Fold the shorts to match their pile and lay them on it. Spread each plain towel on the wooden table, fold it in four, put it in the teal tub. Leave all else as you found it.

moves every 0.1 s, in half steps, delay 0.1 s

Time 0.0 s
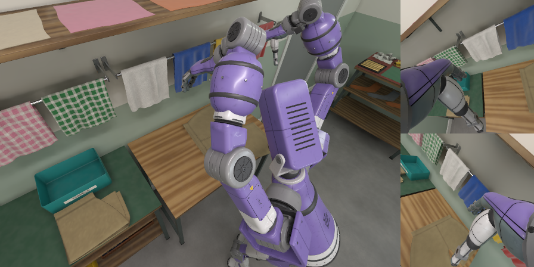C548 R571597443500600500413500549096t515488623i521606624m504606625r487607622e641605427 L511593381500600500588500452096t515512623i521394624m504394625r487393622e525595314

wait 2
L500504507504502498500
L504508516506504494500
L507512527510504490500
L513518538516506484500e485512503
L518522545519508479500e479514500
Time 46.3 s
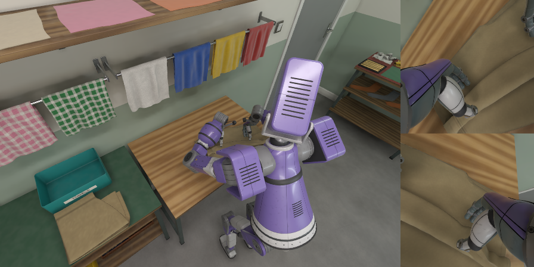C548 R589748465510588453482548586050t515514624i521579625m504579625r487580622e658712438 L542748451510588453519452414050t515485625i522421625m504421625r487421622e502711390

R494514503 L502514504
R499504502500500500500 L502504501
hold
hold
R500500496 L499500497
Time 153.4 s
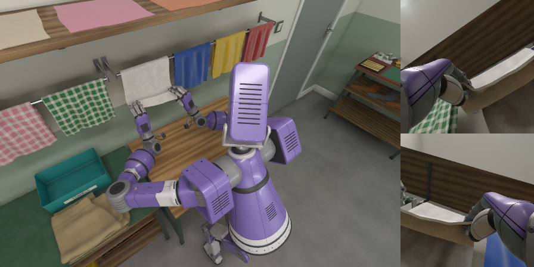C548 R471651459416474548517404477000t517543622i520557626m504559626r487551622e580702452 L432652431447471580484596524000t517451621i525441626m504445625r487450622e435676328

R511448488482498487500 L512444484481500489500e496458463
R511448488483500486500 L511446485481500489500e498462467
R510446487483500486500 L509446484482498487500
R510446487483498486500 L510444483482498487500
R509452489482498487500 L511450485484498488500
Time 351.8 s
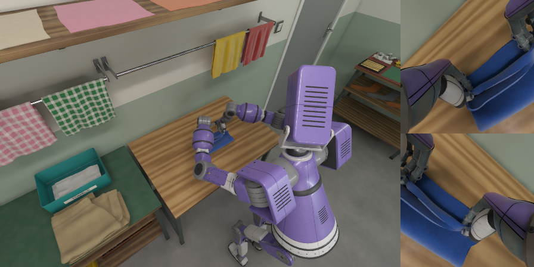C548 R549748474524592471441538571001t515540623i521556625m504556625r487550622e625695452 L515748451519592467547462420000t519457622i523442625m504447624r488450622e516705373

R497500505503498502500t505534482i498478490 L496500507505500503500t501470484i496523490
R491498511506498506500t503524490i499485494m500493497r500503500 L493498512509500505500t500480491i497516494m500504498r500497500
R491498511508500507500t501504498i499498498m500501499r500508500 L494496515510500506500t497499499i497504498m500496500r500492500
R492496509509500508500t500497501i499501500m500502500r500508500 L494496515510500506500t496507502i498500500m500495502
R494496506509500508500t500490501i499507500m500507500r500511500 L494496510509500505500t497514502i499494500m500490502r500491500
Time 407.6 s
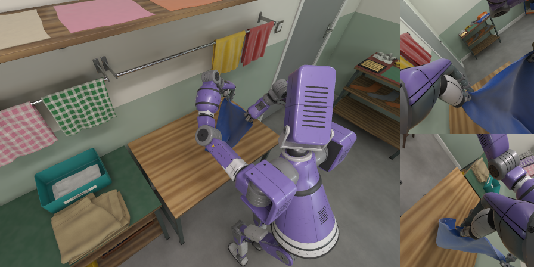C548 R576679437489592538419514443000t515537626i521550626m507551626r487547622e660664460 L549674472512599508419514443000t512456622i522445626m503444626r487452622e518665393

hold
hold
hold
hold
hold
R500490500497500498500 L498490499501500498500
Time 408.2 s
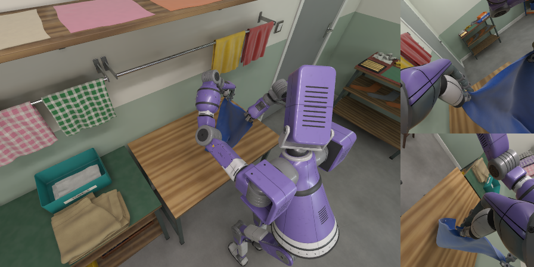C548 R576679437489592538419514443000t515537626i521551626m507551626r487547622e660664460 L549674472512599508419514443000t512456622i522445626m503444626r487452622e518665393

R500478500493500496500 L498480499
R498466499490502494500 L498470499501500498500e498476499
R498458499484502491500 L500462500504500498500
R497450501483502490500 L499452502504500498500
R497444501481502489500 L499448502502500497500
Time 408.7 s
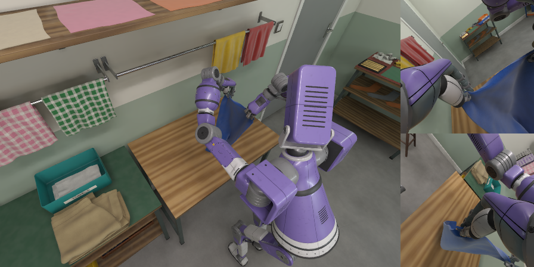C548 R576673437493595530419513442000t515537626i521551626m507551626r487547622e656660461 L549668472513599509420516443000t512456622i522445626m503443626r487452622e518661393

R498444499481502489500 L500448500503500495500
R498444499482504487500e471464502 L500448500505502496500
R498442499482504487500 L497446501504500498500
R498442499481502489500 L498446499502500497500
R498444499481502489500 L500446500503500495500
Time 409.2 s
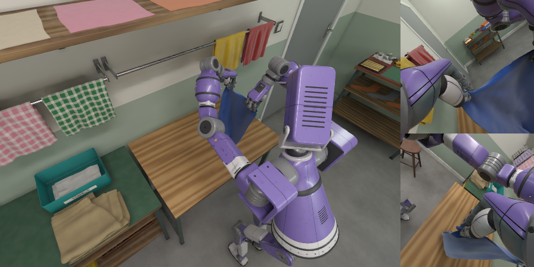C548 R576657436505599512419511442000t515537626i521550626m507551626r487547622e647652462 L549653473517598512420521443000t512456622i522445626m503443626r487452622e521651395

R499446502481502489500 L499448502
R499450502483502490500e485486498 L499454502504500498500e514454496
R498454499484502491500 L500458500504500498500
R498464499489502491500 L498466499
R498476499492502493500 L499478502501500498500e513468498
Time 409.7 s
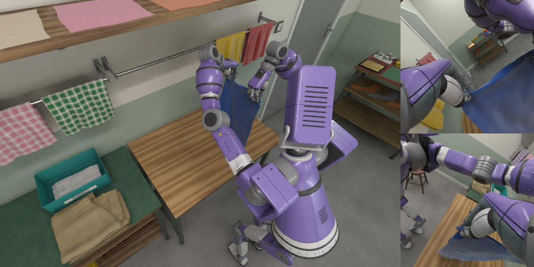C548 R576643435514599495419508442000t515537626i521550626m507551626r487547622e639644461 L549640473520597515421525444000t512456622i522445626m503443626r487452622e525639394

R500486500 L499488502
R500496500498500499500
L500500500
hold
hold
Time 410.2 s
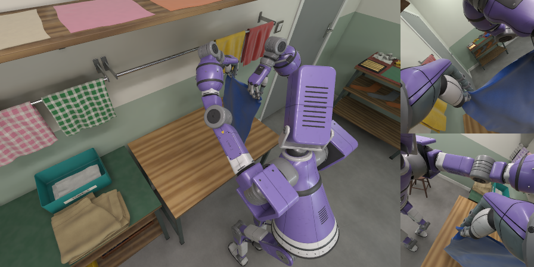C548 R576639435517598491419509442000t515538626i521550626m507551626r487547622e637642460 L549637473521597515421526444000t512456622i522445626m503443626r487452622e526635394

hold
hold
hold
hold
hold
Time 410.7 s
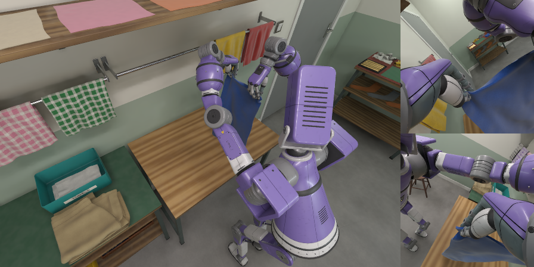C548 R576639435517598491419509442000t515538626i521550626m507551626r487547622e637642460 L549637473521597515421526444000t512456622i522445626m503443626r487452622e526635394

hold
R507502504e514494499 L506504506
R513506510499500497500e526494499 L513508510
R517512514498502496500e526496499 L520512514e509502505
R517516514498502496500e521504500 L519516515e504498500
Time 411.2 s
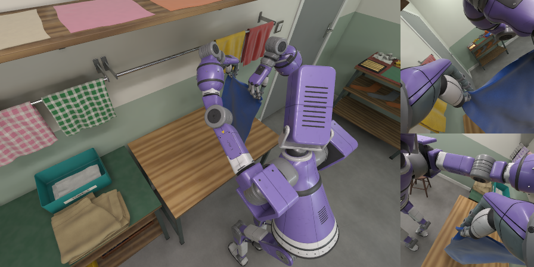C548 R577640436518598491419509442000t515538626i521550626m507551626r487547622e639641460 L550638474521597515421526444000t512456622i522445626m503443626r487452622e527636395

R502520504498500496500e508508502 L504520505501500498500e481510493
R485524489 L484524491
R472528481 L470528480
R467528476 L466528475500500500500
R469526477 L469528477
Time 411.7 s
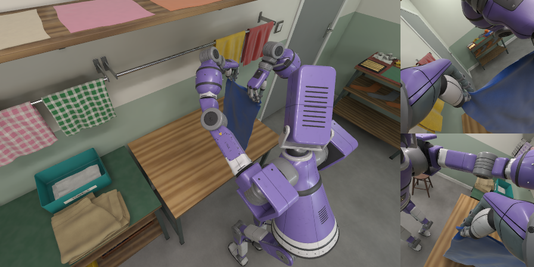C548 R576646436520597489419510442000t515538626i521550626m507551626r487547622e640644461 L549644474521596515421526444000t512456622i522445626m503443626r487452622e521640392

R471528478 L471528478
R473528479 L470526480499500502500
R471526478 L470526480
R473526479 L473528479497500501500
R474528480499500502500 L473530479497500501500
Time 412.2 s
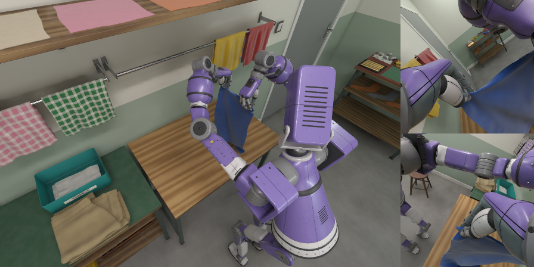C548 R568653430520597489419510442000t515538626i521550626m507551626r487547622e635647461 L541651468520597515421525444000t512456622i522445626m503443626r487452622e511648387

R473530482 L473528482
R473530482 L475530483498500503500
R474530480499500502500 L475530483
R476530481 L475530483496502502500
R475532483 L475530483
